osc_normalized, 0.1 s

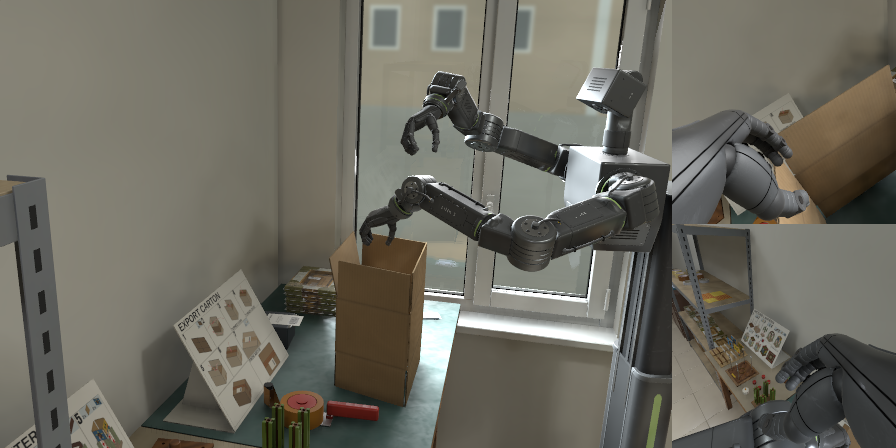R 553 190 1486, -16 57 -81, 96 29 2, 34, tips 13 16 105, 17 62 106, 3 63 105, -10 63 102, -23 65 92. L 648 104 1232, 0 -30 -95, -96 27 -9, 34, tips 13 -16 104, 18 -63 105, 4 -63 105, -11 -62 102, -24 -65 92. Base. Camera 684 1719 1714, 5 -96 -26, -100 -5 2

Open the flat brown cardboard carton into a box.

[0.015, -0.002, -0.005, 0.000, 0.000, 0.000, 0.16, 0.000, 0.000, 0.000, 0.000, 0.000, 0.000, 0.000, 0.000, 0.000, 0.000, 0.000, 0.000, 0.000, 0.000, 0.000, 0.012, -0.002, -0.006, 0.000, 0.000, 0.000, 0.16, 0.000, 0.000, 0.000, 0.000, 0.000, 0.000, 0.000, 0.000, 0.000, 0.000, 0.000, 0.000, 0.000, 0.000, 0.000, 0.078, 0.010, -0.073]
